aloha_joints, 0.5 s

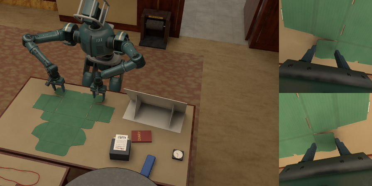R joints 105 43 -117 109 97 -69 62, 427 -172 40, -1 4 -100, 2 -100 -4, 63. L joints 106 39 -118 111 -83 67 -111, 419 146 39, 0 -5 -100, 3 -100 5, 63. Torso joints 313. Base. Camera 1647 741 1470, -68 -16 -72, -25 97 2
[1.853, 0.677, -2.054, 1.937, -1.449, 1.171, -1.931, 0.57, 1.835, 0.746, -2.034, 1.910, 1.695, -1.211, 1.075, 0.57, 0.313, 0.000, 0.000, 0.000]

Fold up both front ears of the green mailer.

[1.879, 0.654, -1.999, 1.929, -1.390, 1.191, -1.920, 0.54, 1.859, 0.726, -1.979, 1.909, 1.753, -1.237, 1.090, 0.53, 0.312, 0.000, 0.000, 0.000]
